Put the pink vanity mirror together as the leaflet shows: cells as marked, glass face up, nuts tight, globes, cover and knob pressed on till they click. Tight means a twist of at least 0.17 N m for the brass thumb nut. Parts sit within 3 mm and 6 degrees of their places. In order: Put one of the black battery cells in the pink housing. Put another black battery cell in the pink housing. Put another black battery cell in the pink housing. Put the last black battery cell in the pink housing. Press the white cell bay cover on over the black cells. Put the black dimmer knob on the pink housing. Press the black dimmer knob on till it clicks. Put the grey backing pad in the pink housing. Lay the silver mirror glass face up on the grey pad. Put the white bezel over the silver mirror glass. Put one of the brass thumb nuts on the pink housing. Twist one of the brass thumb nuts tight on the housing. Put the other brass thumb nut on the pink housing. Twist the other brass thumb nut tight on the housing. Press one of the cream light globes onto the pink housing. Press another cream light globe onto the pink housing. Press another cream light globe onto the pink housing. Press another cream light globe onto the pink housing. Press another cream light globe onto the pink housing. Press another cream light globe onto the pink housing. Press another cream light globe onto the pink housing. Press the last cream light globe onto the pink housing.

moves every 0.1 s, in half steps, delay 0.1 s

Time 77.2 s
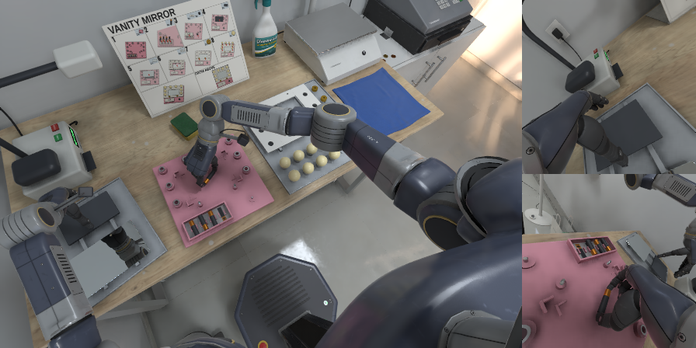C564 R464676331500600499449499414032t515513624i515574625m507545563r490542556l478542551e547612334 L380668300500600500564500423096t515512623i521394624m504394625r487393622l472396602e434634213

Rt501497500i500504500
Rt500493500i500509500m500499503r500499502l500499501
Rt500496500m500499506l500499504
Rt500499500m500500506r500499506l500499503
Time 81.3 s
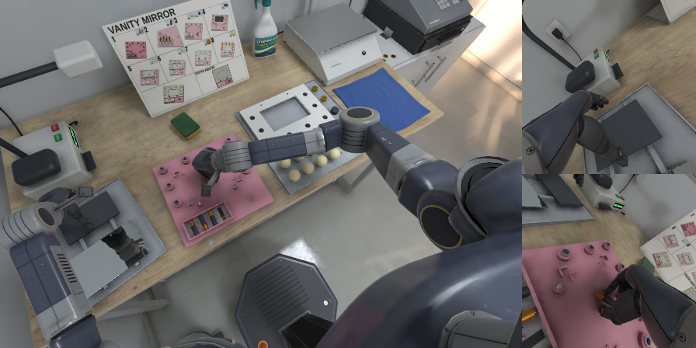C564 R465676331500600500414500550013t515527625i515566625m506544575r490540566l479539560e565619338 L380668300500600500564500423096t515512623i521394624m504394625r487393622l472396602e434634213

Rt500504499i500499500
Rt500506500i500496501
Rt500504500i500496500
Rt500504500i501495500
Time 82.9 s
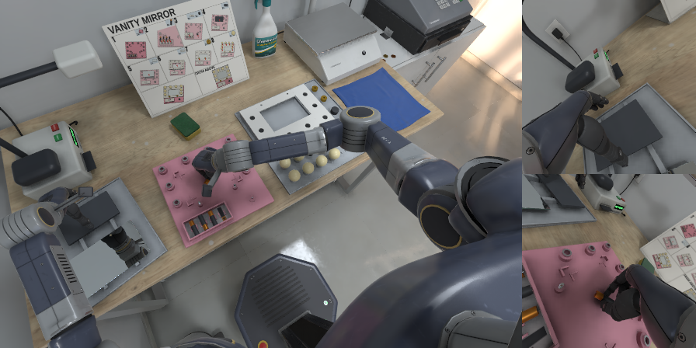C564 R465674331500600500412500548001t515535624i516558626m506544569r490540561l479540555e565619338 L380668300500600500564500423096t515512623i521394624m504394625r487393622l472396602e434634213

R525472446500446500500t502515495m500500497r500501497l500501498e528476519
R530480433500434500500e528472519
R533484429500430500500m500500497r500501498l500501498e522472515
R531486430498430501500e514474512
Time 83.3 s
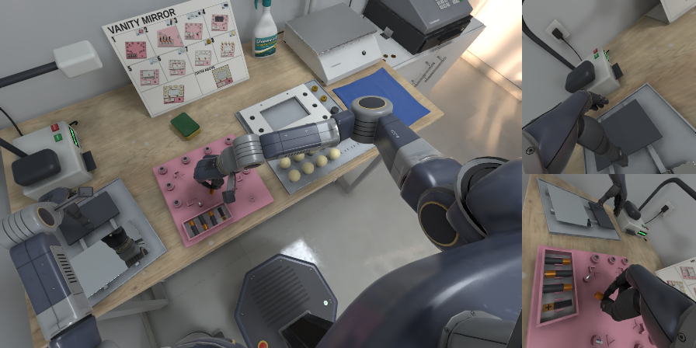C564 R470669319500600501400500509001t515535624i516558626m506544565r490541558l479540553e570614341 L380668300500600500564500423096t515512623i521394624m504394625r487393622l472396602e434634213

R528488434498432501500
R525494441498442501500m500501499r499501499l500501499
R521498452498452501500
R516506467500466500500
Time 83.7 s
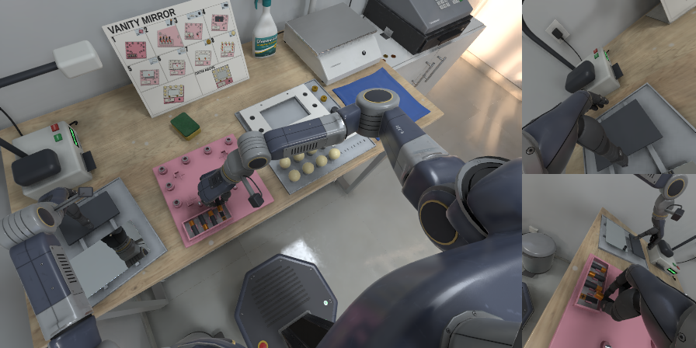C564 R475667305500600500407500462001t515535624i516558626m506545563r490542556l478542551e572610343 L380668300500600500564500423096t515512623i521394624m504394625r487393622l472396602e434634213

R511514480500482500500
R507512491499492498500
hold
R502500499
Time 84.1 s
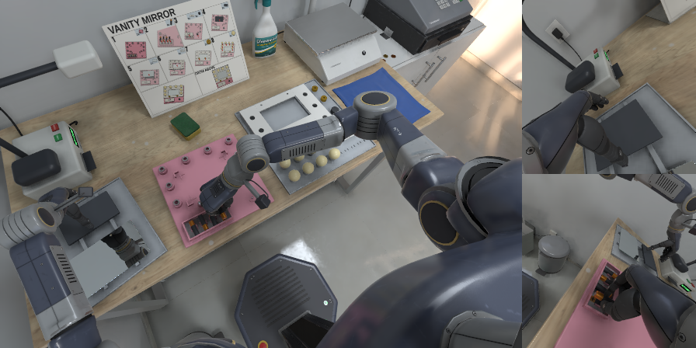C564 R477670302500600500413500450002t515535624i516558626m506545563r490542556l478542551e571611343 L380668300500600500564500423096t515512623i521394624m504394625r487393622l472396602e434634213

hold
hold
R502506499502502504500
R500512500504504505500e502504499
R502516499503504503500e500502500
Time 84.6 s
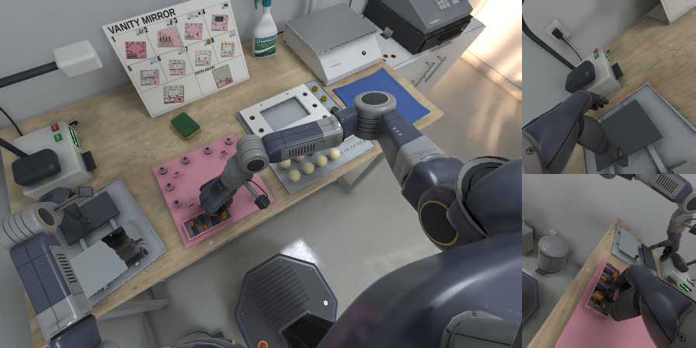C564 R477670302499600501413500451002t515535624i516558626m506545563r490542556l478542551e571612342 L380668300500600500564500423096t515512623i521394624m504394625r487393622l472396602e434634213

R502518499e499506498
R502518499
R502514499
hold
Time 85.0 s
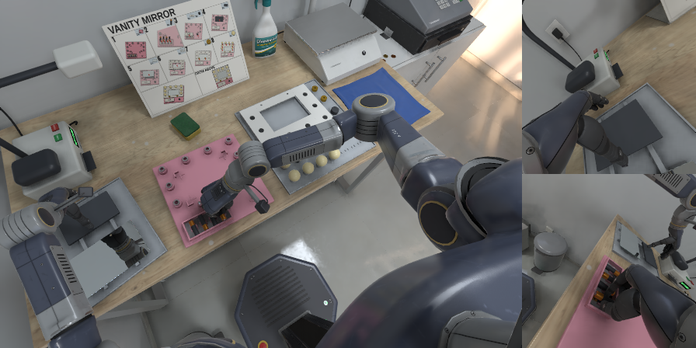C564 R476674302498600502412500453002t515535624i516558626m506545563r490542556l478542551e571613342 L380668300500600500564500423096t515512623i521394624m504394625r487393622l472396602e434634213

hold
Rt502513496i502487496r500501500
Rt501505498i501495498
Rt500499500i500501500r500499500
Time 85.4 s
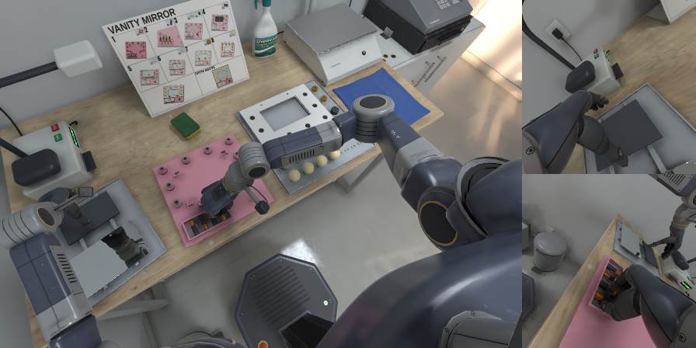C564 R476675302498600502412500453002t515535624i516558626m506545563r490542556l478542551e571613342 L380668300500600500564500423096t515512623i521394624m504394625r487393622l472396602e434634213

Rt500498500i500502500r500499500
Rt500497500i500503500
Rt500496500i499504500
Rt500492500i499509499m500498503r500500503l500499503
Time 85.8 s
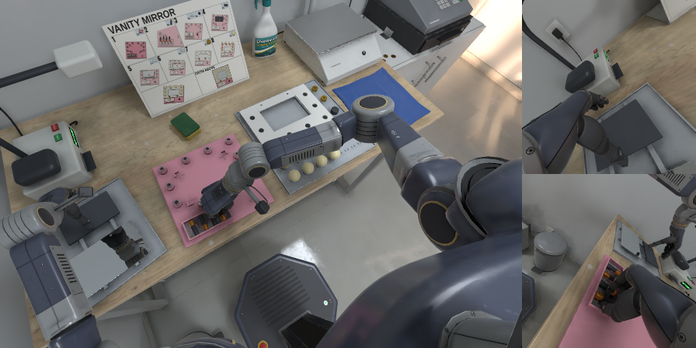C564 R476675302498600502412500453005t515533624i516560626m506545563r490541556l478542551e571613342 L380668300500600500564500423096t515512623i521394624m504394625r487393622l472396602e434634213

Rt500491500m500499504r500499503
Rt500490501i499509500m500499507r500499507l501498506
R504502500t500489501i499508500m500500505l500499503
R504500500t500489502i499508501r500500504l500500503
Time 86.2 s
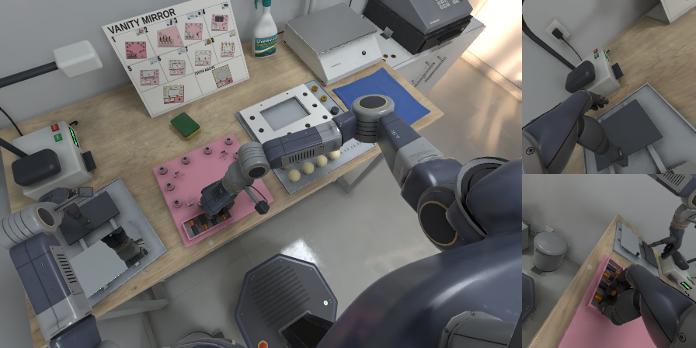C564 R476675302498600502412499453007t515531623i516563624m506544568r490540560l478540555e571613342 L380668300500600500564500423096t515512623i521394624m504394625r487393622l472396602e434634213

R507480501t500487502m500500502r500500502l500500502
R510456504500504500500i498508502m500500502r500500502
R537450526500514500500t499489501i499501501m500500502e543474514
R569456551500528500500t499503500i500496500m500500502r500500501l501500501e586476513
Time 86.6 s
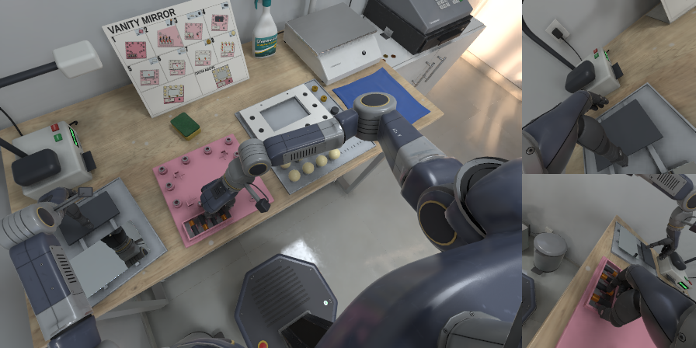C564 R477670302498600502411499454021t515522625i515571625m506544572r490540565l478540558e573612343 L379668300501600500564500423096t515512623i521394624m504394625r487393622l472396602e434634213

R591472566498536501500t500508500i501495500m500500502e614486502
R599486569498540501500i501496500e623494489
R600492571500540500500l500499501e620496475
R599494573499540498500e617496463
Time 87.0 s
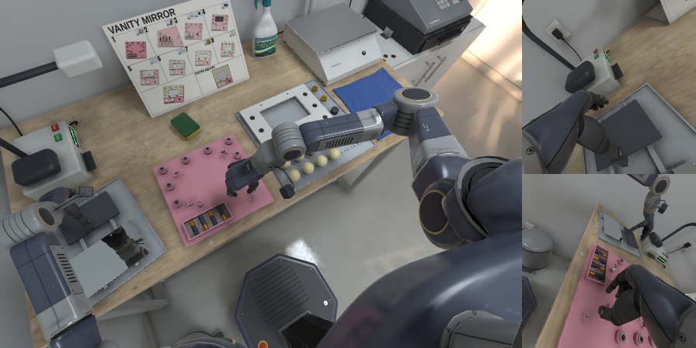C564 R495664316498600502403498478015t515526625i515567626m507543574r490540566l479540559e596608343 L380668300500600500564500423096t515512623i521394624m504394625r487393622l472396602e434634213

R599496573497540499500e612492452
R599496573497540499500e605488446
R599494573500542500500e594486440
R598496571500542500500e580486438
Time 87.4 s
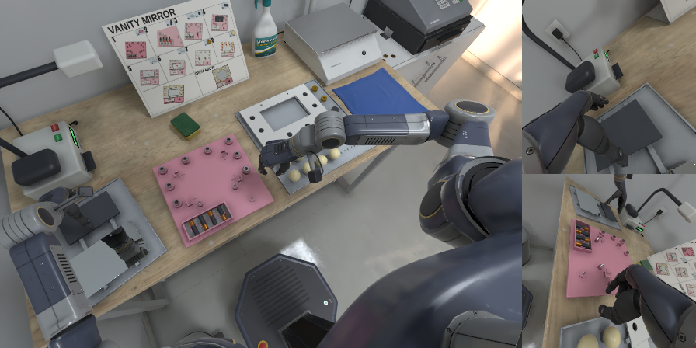C564 R517663332498600501400498509013t515527625i515566626m507543574r490540566l478539560e622607332 L380668300500600500564500423096t515512623i521394624m504394625r487393622l472396602e434634213

R598496571499540498500
R599496573499540498500
R599494573499540498500
R599494573499540498500e541484448
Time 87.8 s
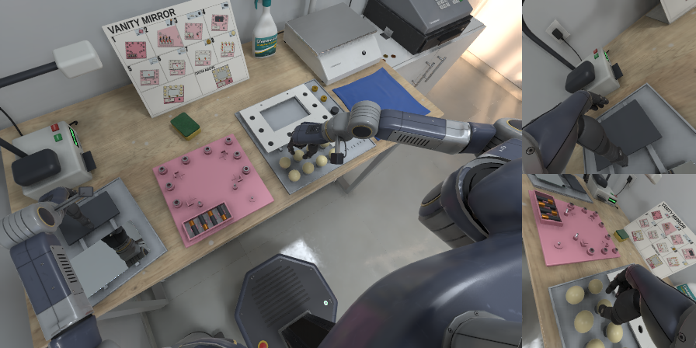C564 R539662348499600501408498540013t515527625i515566626m507543574r490540566l478539560e639604317 L380668300500600500564500423096t515512623i521394624m504394625r487393622l472396602e434634214

R599496573500540500500e532482454
R599494573500540500500e526488459
R598494571499540498500e519492468
R597496570499540498500e512492477
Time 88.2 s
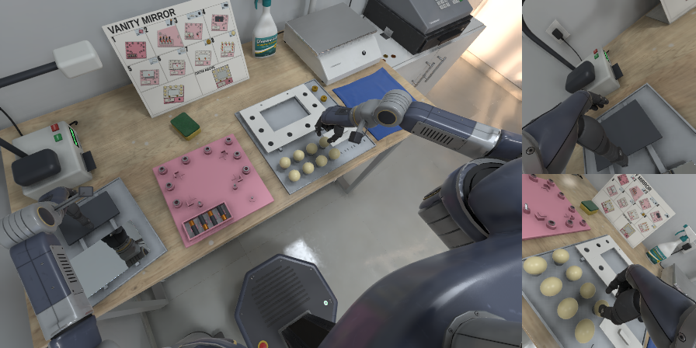C564 R561661365499600501425499566013t515527625i515566626m507543574r490540566l478539560e647601305 L380668300500600500564500423096t515512623i521394624m504394625r487393622l472396602e434634214

R586506563500536500500e506500484
R570520553502530499500e502508490
R544532531501520497500
R517536510
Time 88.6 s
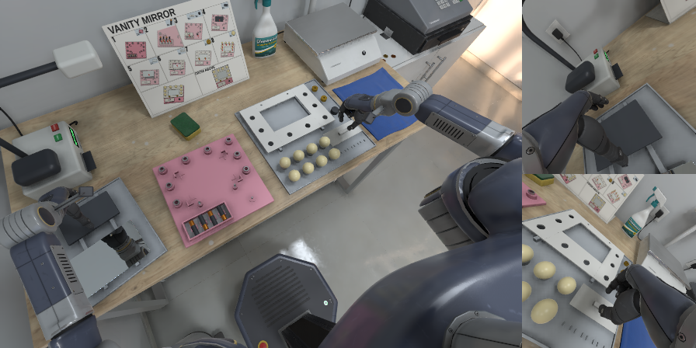C564 R580663379499600500446500584013t515527625i515566626m507543574r490540566l478539560e649601301 L380668300500600500564500423096t515512623i521394624m504394625r487393622l472396602e434634214

R503524501
hold
R501500497500500500500
hold
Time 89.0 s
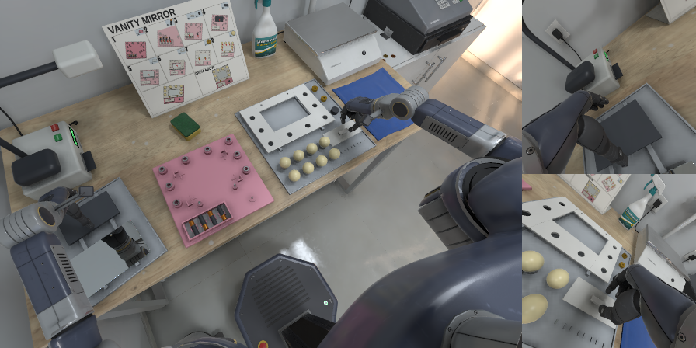C564 R582668380500600500448500586013t515527625i515566626m507543574r490540566l478539560e648604301 L380668300500600500564500423096t515512623i521394624m504394625r487393622l472396602e434634214

R501500497
R499514498
R499532498
R499536498
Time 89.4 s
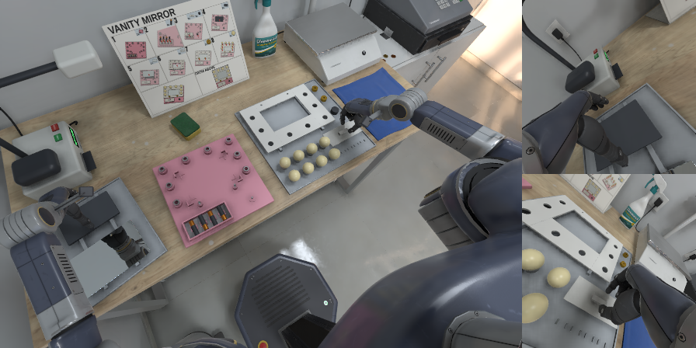C564 R582670380500600500448500586013t515527625i515566626m507543574r490540566l478539560e648604301 L380668300500600500564500423096t515512623i521394624m504394625r487393622l472396602e434634214

R501528497
R501516497
hold
hold
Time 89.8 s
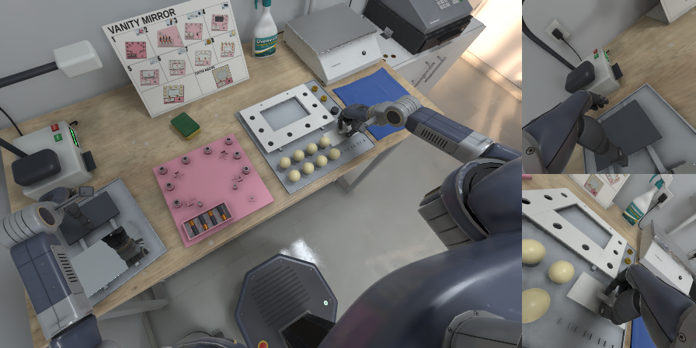C564 R582676380500600500448500586013t515527625i515566626m507543574r490540566l478539560e647608300 L380668300500600500564500423096t515512623i521394624m504394625r487393622l472396602e434634214

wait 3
R499498498
hold
hold
Rt500504500i500496500
Rt500506500i500494500
Rt499506500i500493500
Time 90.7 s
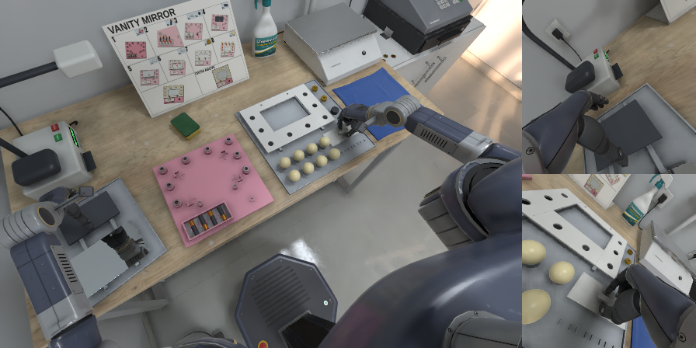C564 R582676380500600500448500586010t515529625i515564626m507543574r490540566l478539560e647608301 L380668300500600500564500423096t515512623i521394624m504394625r487393622l472396602e434634214

Rt500506500i501493500
Rt500506500i501493500
Rt500506499i500496499
Rt501509497i502490497l500500499
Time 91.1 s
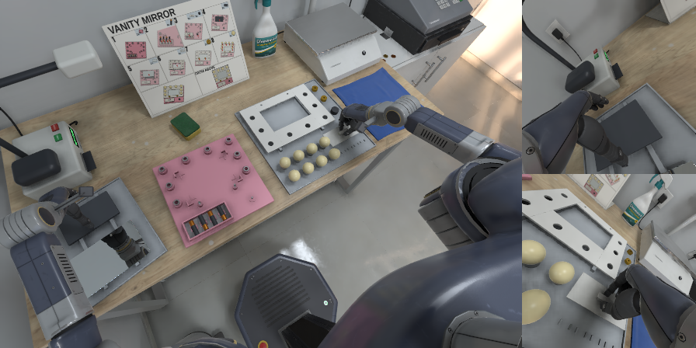C564 R582676380500600500448500586001t515534625i516558627m507543574r490540566l478539560e647608301 L380668300500600500564500423096t515512623i521394624m504394625r487393622l472396602e434634214

Rt502518493i504481492m500500497r500500497l501500498
Rt503526488i505473487l501501497
Rm500500497r500500497
Rt503525489m500500497r500500497l501500497
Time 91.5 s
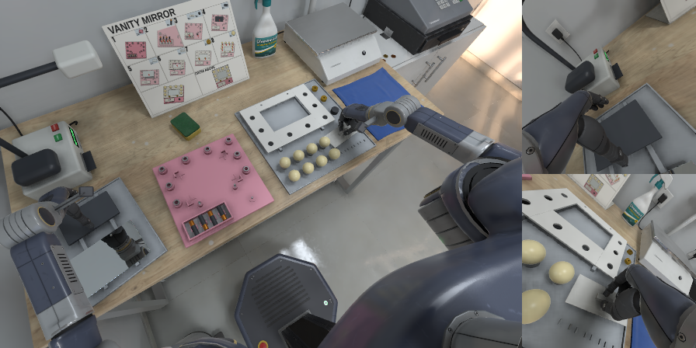C564 R582676380500600500448500586000t514536624i518557626m507544571r490540563l479539557e647608301 L380668300500600500564500423096t515512623i521394624m504394625r487393622l472396602e434634214

R499482498m500500497r500500497l500500498
R499460498t505525490i504475488m500500497r500500497l500500498
R489436489m500500497r500500497l500500498e510464504
R473420477e511458506
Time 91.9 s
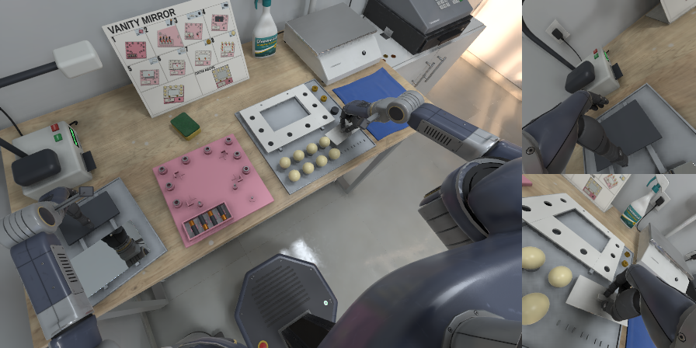C564 R581670380500600500448500586000t514536624i517556626m507544568r490540560l479540554e647606301 L380668300500600500564500423096t515512623i521394624m504394625r487393622l472396602e434634214

R446438456m500500497r500501498l500501498e501478513
R419472437e488506523
R407492429e478524531
R404498428t505525489m500501498r500501499l500501499e469536539
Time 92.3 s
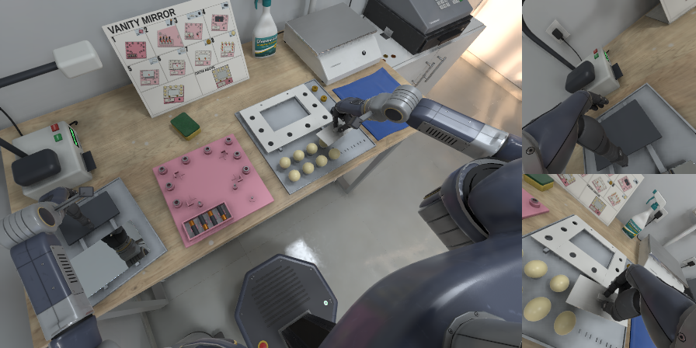C564 R567659369500600500448500586000t514536624i517556626m507544564r490541558l478540552e648602303 L380668300500600500564500423096t515512623i521394624m504394625r487393622l472396602e434634214

R404500428500502500500e459542548
R406500427e447542555
R406498427r499501499e435542562
R406500427e420544567
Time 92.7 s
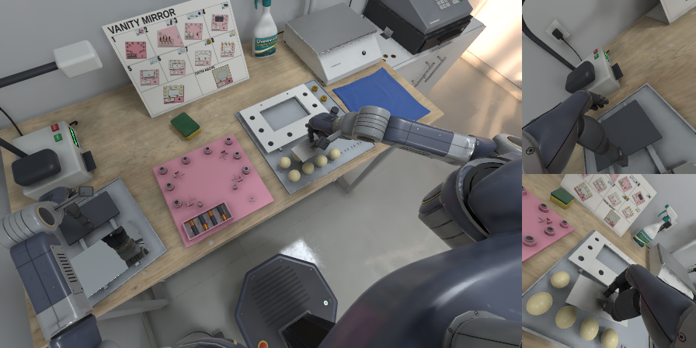C564 R546659354500600500449500586000t514536624i517556626m507545563r490542557l478541551e639611313 L380668300500600500564500423096t515512623i521394624m504394625r487393622l472396602e434634214

R406500427e405542567
R406498427e390540564
R406498427e378536556
R406500427t506525490r500501499e367532546
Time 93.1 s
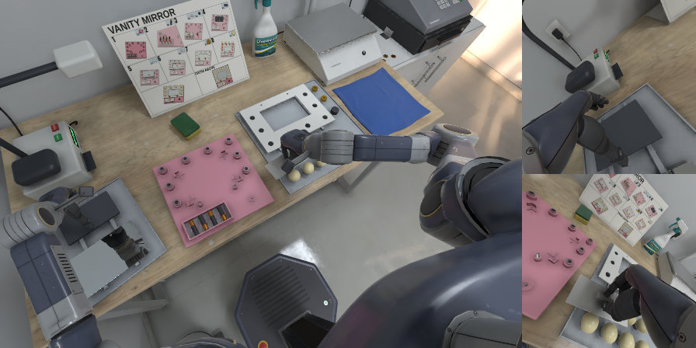C564 R524659338500600500449500586000t514536624i517556626m507545563r490542556l478541551e618620328 L380668300500600500564500423096t515512623i521394624m504394625r487393622l472396602e434634214

R406500427e361528531
R406500427e359522517
R406498427e360512503
R405498425e363506491
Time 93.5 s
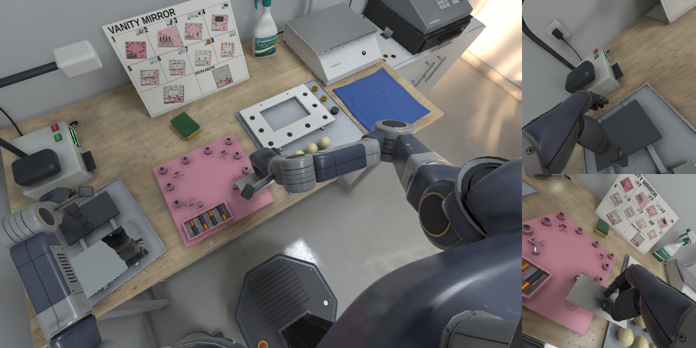C564 R503659323501600500450500586000t515536624i517556626m507545563r490543556l478541551e588626335 L380668300500600500564500423096t515512623i521394624m504394625r487393622l472396602e434634214

R405500425501500502500e370500480
R408498426e376494470
R411498429e387488464
R415500432498500501500e400486458
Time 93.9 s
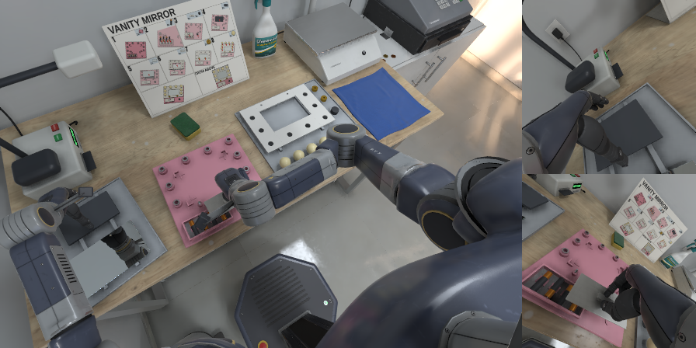C564 R481659307500600501450500587000t515536624i517556626m507545563r490543556l478541551e559626331 L380668300500600500564500423096t515512623i521394624m504394625r487393622l472396602e434634213

R431514445e426492460
R452530459e455500467
R475536478
R494534492
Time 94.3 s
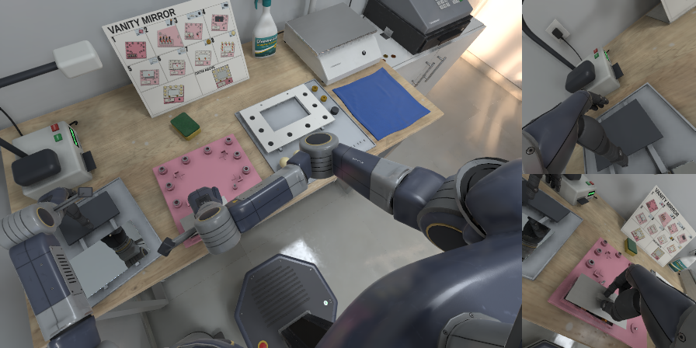C564 R467664296501600500450501587000t515536624i517556626m507545563r490543556l478541551e541625323 L379668300500600500564500423096t515512623i521394624m504394625r487393622l472396602e434634214

R502520499
hold
R503500501
hold
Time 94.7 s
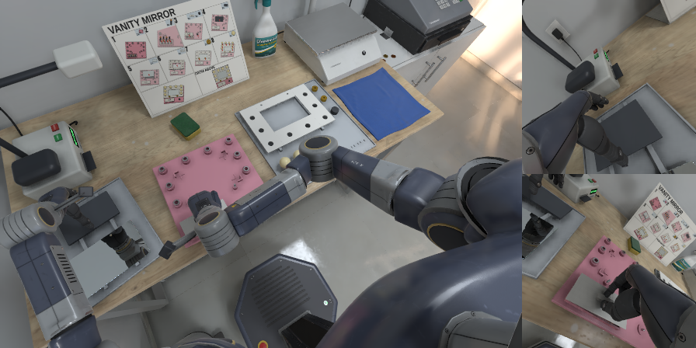C564 R467668296500600500450500587000t515536624i517556626m507545563r490543556l478541551e541626321 L380668300500600500564500423096t515512623i521394624m504394625r487393622l472396602e434634214

hold
R504498498
hold
R506498498
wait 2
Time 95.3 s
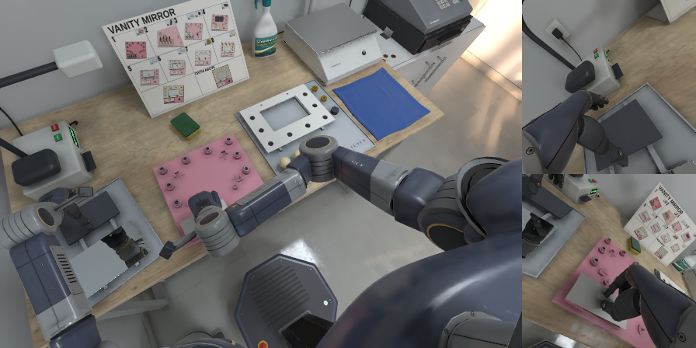C564 R467668296500600500450500587000t515536624i517556626m507545563r490543556l478541551e542626321 L380668300500600500564500423096t515512623i521394624m504394625r487393622l472396602e434634214

R505504502500502504500
R506508504499506507500
R505512502
R505512502499502503500
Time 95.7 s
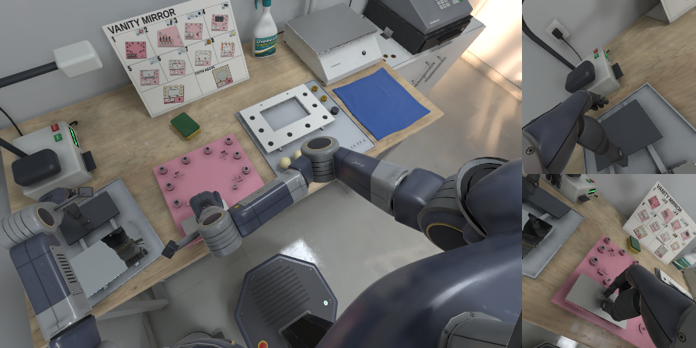C564 R467669296498600499452500588000t515536624i517556626m507545563r490543556l478541551e543628321 L380668300500600500564500423096t515512623i521394624m504394625r487393622l472396602e434634214

R503510501499502503500
R502508499
R504508498
R504510500
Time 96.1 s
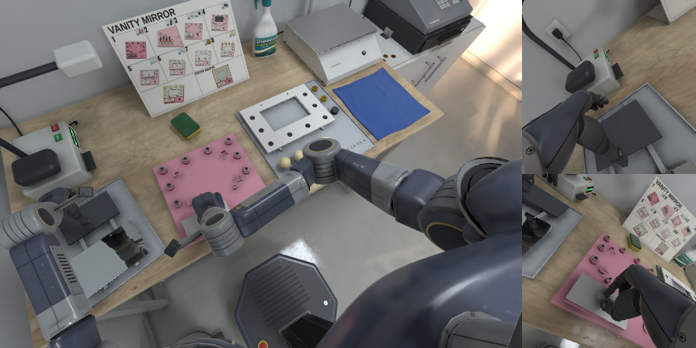C564 R467671296496600499453499588000t516535624i516556626m507545563r490543556l478541551e544629321 L380668300500600500564500423096t515512623i521394624m504394625r487393622l472396602e434634214

R504514500
R504518498
R504520498
R504520500t502526489
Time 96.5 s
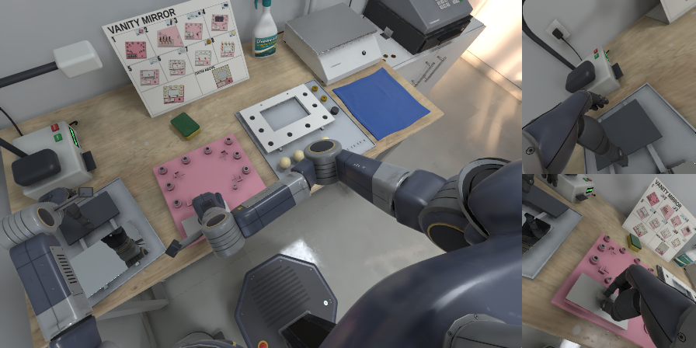C564 R467672296495600499453499588000t516535624i516556625m507545563r490543556l478541551e545630321 L380668300500600500564500423096t515512623i521394624m504394625r487393622l472396602e434634214

R504520500
R504518500
R504512500
R504506500
R504500500
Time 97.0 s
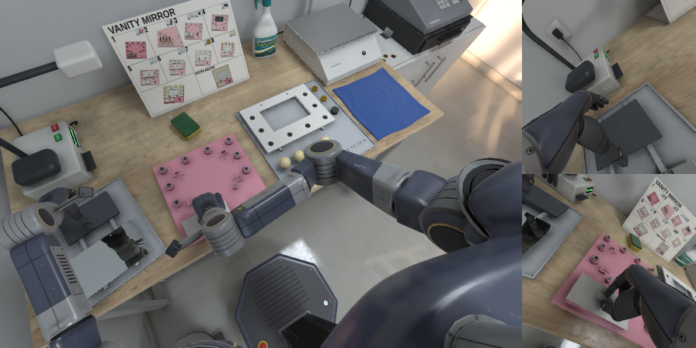C564 R467672296495600499453499588000t515535624i516556625m507545563r490543556l478541551e545630321 L380668300500600500564500423096t515512623i521394624m504394625r487393622l472396602e434634214

R504496500e497492503
hold
hold
hold
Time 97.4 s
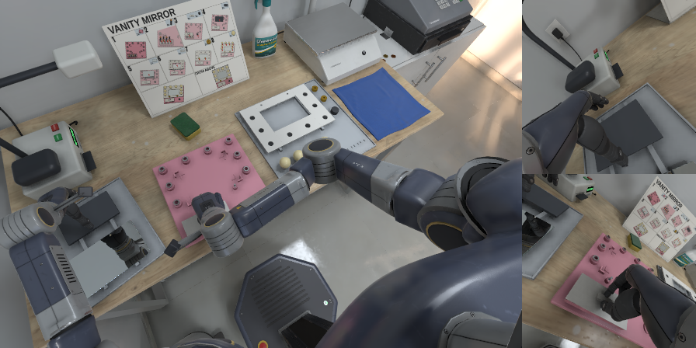C564 R467671296496600499453499588000t515535624i516556626m507545563r490543556l478541551e544629321 L379668300500600500564500423096t515512623i521394624m504394625r487393622l472396602e434634214

R504496500t501513496i502487495
R504494500t500499500i500499500
Rt500498500i500501500
R505490502t500498500i500502500
R513480516t500497499i500503499
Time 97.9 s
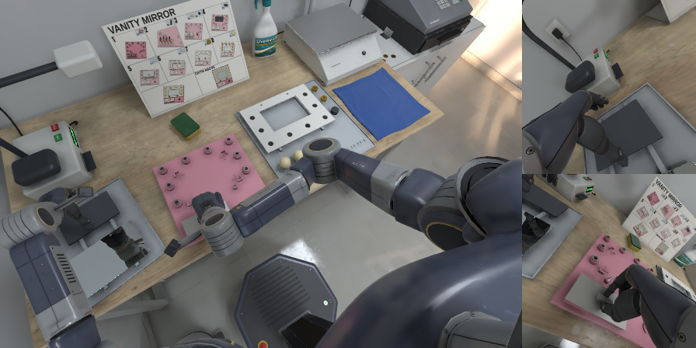C564 R467671297496600499453499588004t515533625i516558626m507545563r490543556l478541551e544629321 L380668300500600500564500423096t515512623i521394624m504394625r487393622l472396602e434634214

R524472536t500494500i499508500m500500502r500499502l500499502
R542480567500498500500t500486500i499516500m500497504r500497503l500499504e556496539
R557492593t500489500m500499507r500498506l500499503e586498548
R567498606m500500506r500499504l501499505e599498545
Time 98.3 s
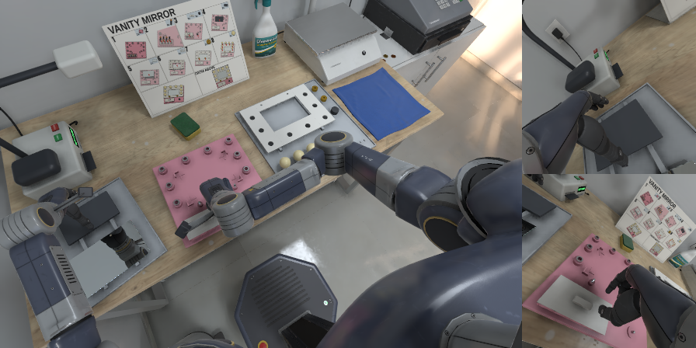C564 R474666308496600499452499588018t515523624i516570626m507543566r490541558l478540554e551628326 L380668300501600500564500423096t515512623i521394624m504394625r487393622l472396602e434634214

R568498608501500497500m500501506l501499504e602496535
R567498606501498497500m499500504r500500502l501499504e600492525
R566498604r500500502e601488518
R570498603m500500502r500500502e600488510
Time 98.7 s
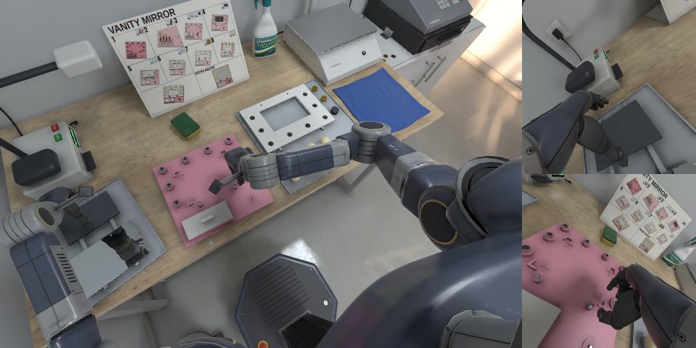C564 R489666332497600499451500587025t515519624i515574625m506543573r490540563l479539559e574627334 L380668300500600500564500423096t515512623i521394624m504394625r487393622l472396602e434634213

R574498601m500500501r500500502e597486502
R579500599502500499500r500500502e592484496
R583500597502498499500e589482490
R587498591e584482484
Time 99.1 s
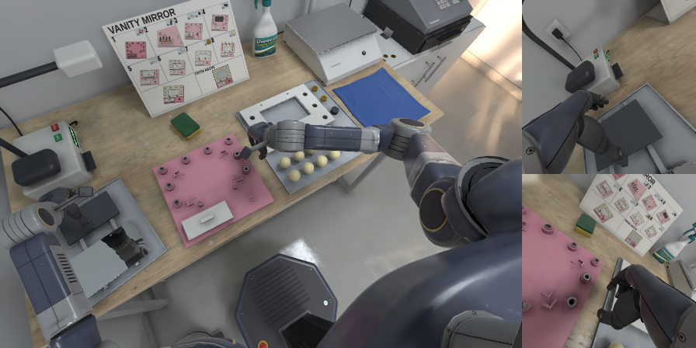C564 R505666354498600500451499587025t515519624i516575626m506543574r490540565l479539560e596624335 L380668300500600500564500423096t515512623i521394624m504394625r487393622l472396602e434634213

R591498587e578480480
R595498581e573478478
R598500578501500497500e568478475
R603498573501498497500e562478472
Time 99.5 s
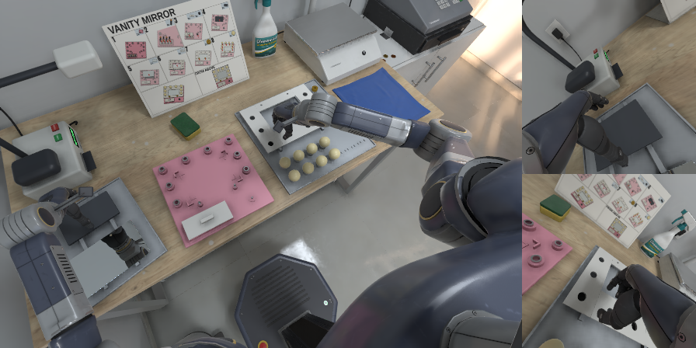C564 R526666373498600500450499587025t515519624i516575626m506543574r490540566l479539560e615620330 L380668300500600500564500423096t515512623i521394624m504394625r487393622l472396602e434634213

R606498570e557476471
R606498566e551478472
R607500563e543480473
R609498562500498500500e536480476
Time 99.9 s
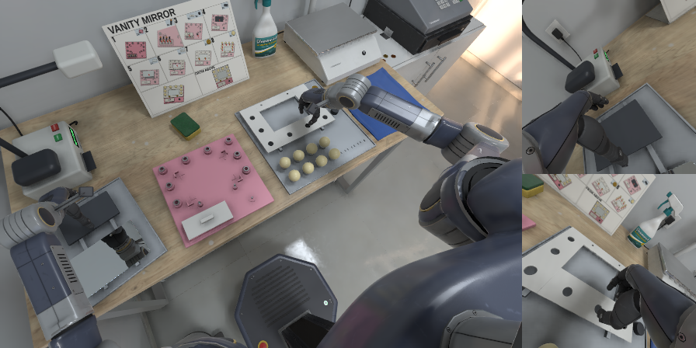C564 R549666389499600500450500586025t515519624i516575626m506543574r490540566l479539560e628615323 L380668300500600500564500423096t515512623i521394624m504394625r487393622l472396602e434634213

R606498561e525482483
R598500556e517488488
R583504547501500497500e508494494
R557512532e501502497
